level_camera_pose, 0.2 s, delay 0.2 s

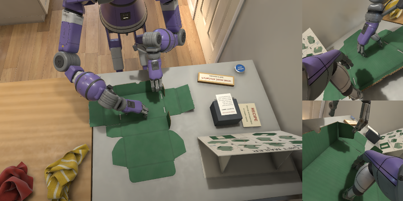R -87 1013 451, 0 100 -1, 99 0 11, 73, tips 15 2 125, 20 91 125, 4 90 125, -13 92 122. L 3 932 582, 0 100 0, -17 0 98, 75, tips 15 -2 124, 20 -91 125, 4 -92 125, -12 -92 122. Base. Camera 1030, -1 89 46, 100 1 0
R478753363500600499599500511073t500500500i500500500m500500500r500500500 L501733395500600500483500598075t500500500i500500500m500500500r500500500 B500500500

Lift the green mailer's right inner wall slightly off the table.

R467748364503600500599497511075i501501500m500502500 L500732394500600500496500600075
